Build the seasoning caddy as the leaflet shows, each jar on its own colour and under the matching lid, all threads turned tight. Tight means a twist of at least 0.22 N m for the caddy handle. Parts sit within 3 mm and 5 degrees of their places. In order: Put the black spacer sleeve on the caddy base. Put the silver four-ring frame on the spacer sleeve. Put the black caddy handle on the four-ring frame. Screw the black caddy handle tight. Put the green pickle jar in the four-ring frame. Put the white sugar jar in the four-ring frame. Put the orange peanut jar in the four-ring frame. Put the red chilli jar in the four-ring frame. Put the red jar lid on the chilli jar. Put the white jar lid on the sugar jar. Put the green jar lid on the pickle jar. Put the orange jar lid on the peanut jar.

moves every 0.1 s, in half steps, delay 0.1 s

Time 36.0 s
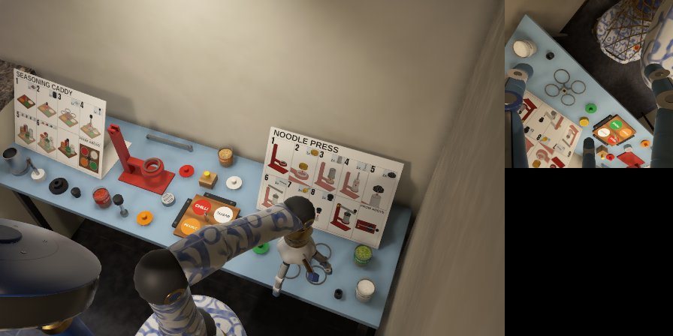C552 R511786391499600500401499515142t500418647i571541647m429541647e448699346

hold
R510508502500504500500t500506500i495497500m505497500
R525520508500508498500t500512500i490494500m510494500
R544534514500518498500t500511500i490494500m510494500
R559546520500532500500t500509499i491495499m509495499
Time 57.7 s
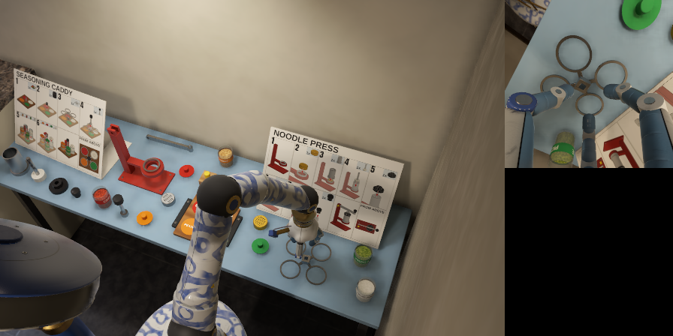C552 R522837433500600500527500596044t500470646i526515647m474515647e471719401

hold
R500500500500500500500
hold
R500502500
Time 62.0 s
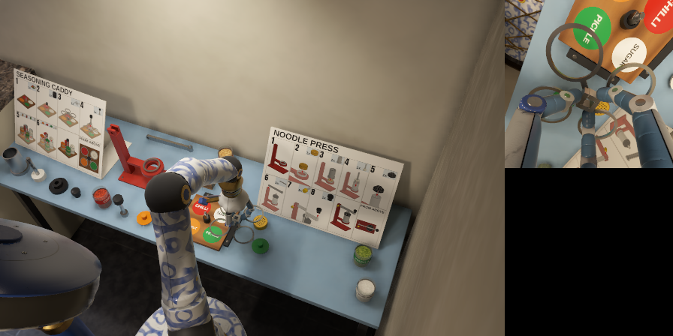C552 R465831460501600500539500592023t500481646i518510647m482510646e439716403

R412494543501504502500e454516512
R414498541501504502500e460518511
R433506533
R454514522
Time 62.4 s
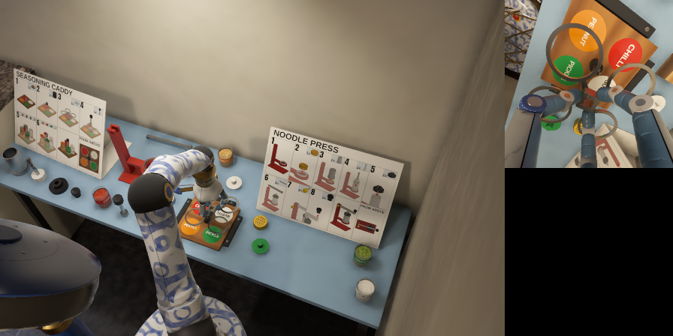C552 R447831469500600500541500591023t500481646i518510647m482510646e430721405

R477510511
R493502503
hold
hold
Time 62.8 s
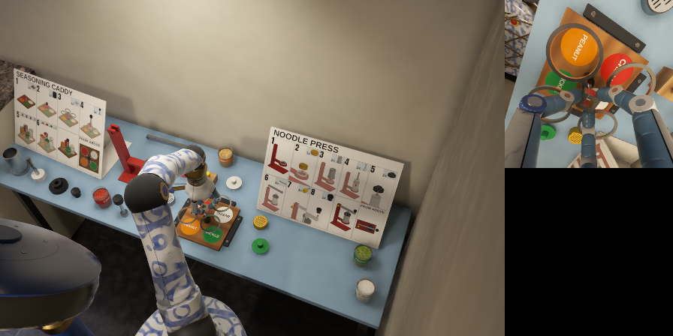C552 R444832471500600500541500591023t500481646i518510647m482510646e429722406

hold
R500504500
R500508498i487496494m512496495
R500510498
R499510498
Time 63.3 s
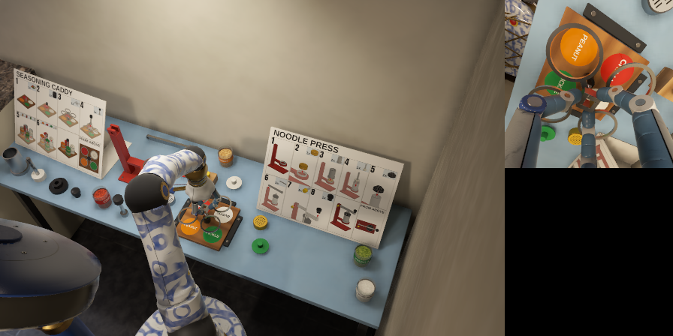C552 R444834470500600500541500591023t500481646i517510647m482510646e429722407

R499510498
R500510500
R502510500
R500510500
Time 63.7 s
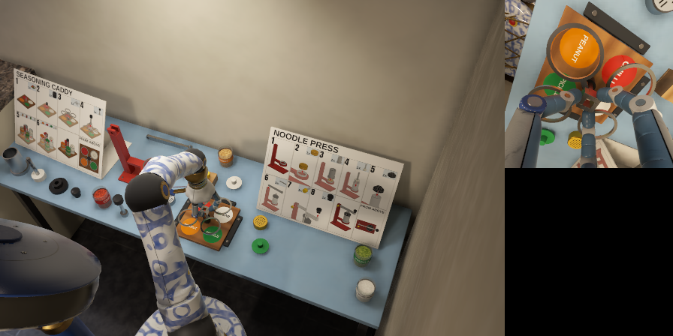C552 R444836470500600500541500591023t500482645i517510646m482510646e429723408

R500508498
R500508498500498500500
R500510500500496500500
R500510500
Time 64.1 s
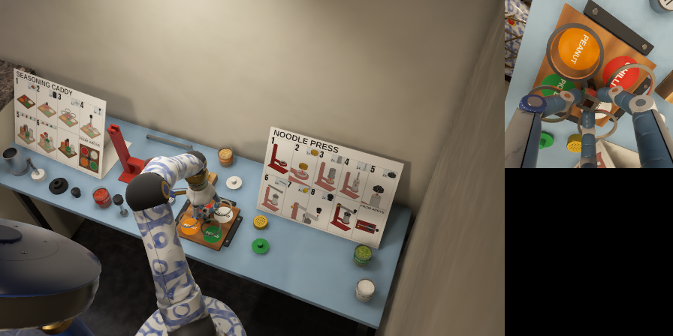C552 R444839470500600500540500592023t500482645i517510646m482510646e429724409

R500510500500498500500
R500510500500496500500
R500510500
R500510500500498500500
